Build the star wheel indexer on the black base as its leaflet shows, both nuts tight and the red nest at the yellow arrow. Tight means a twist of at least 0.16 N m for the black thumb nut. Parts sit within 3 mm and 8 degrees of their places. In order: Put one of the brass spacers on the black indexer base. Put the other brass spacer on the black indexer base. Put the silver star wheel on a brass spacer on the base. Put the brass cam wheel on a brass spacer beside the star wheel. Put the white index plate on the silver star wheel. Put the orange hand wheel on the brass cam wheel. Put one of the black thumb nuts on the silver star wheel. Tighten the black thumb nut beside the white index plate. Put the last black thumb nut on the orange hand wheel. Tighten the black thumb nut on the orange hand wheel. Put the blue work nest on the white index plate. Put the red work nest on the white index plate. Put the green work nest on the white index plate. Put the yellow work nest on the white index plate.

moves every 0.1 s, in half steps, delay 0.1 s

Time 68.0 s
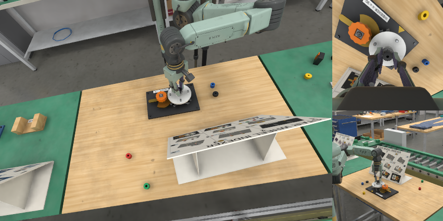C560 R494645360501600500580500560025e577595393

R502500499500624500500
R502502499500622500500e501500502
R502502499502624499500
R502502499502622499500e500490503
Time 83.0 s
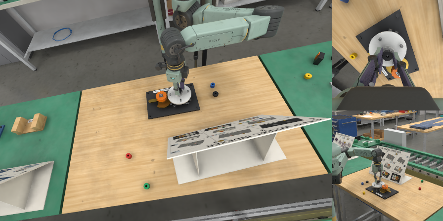C560 R493646360500600500456500410025e577599392

R504502495499624498500e500500500
R504502495499626498500e500492503
R502502496499622498500e500498500
R502502496499622498500e498492501
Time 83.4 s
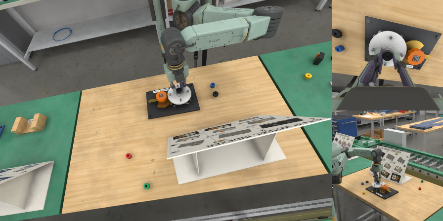C560 R493646360500600500402500479025e577600392

R502502496500622500500e501498502
R502502496500618500500
R501502494499600498500
R501502494499578498500
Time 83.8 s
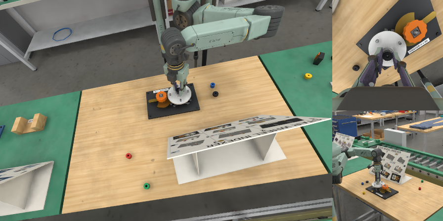C560 R494646360500600500421500562025e577600391

R499502496500544500500
hold
hold
hold
